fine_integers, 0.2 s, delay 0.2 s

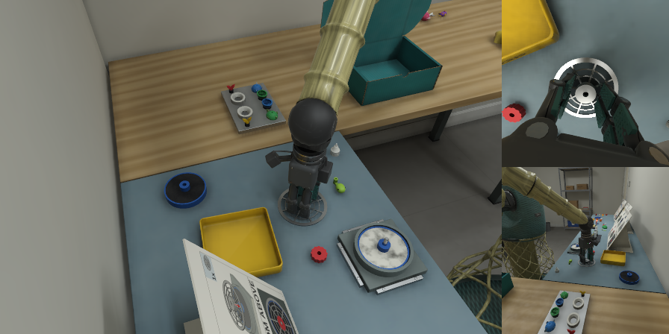R 707 -121 24, 0 -1 -100, -42 -91 1, 47. Camera 806 409 696, 2 -69 -73, -100 0 -3
70664,-12135,2386,30576,-6665,25,4724

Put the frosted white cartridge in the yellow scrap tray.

69947,-11512,6945,30590,-6677,18,4727
